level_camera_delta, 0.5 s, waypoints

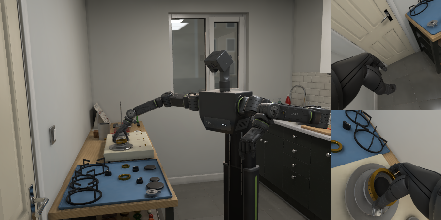R -324 483 1967, 7 100 2, -87 7 -49, 81, tips 13 -1 105, 18 97 99, 4 98 99, -11 95 99, -23 93 82. L 321 349 1097, 1 100 0, 90 -1 44, 26, tips 13 -13 104, 12 -66 105, 5 -37 63, -8 -34 56, -18 -33 50. Base. Camera 609, 0 14 99, 100 3 0

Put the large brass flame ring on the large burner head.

R500512500500500500490t500519501i499489504m500494502r500500500l500501499 L500500500500500500501t500500500i500501500m500500500r500500499l500500500 B500500500
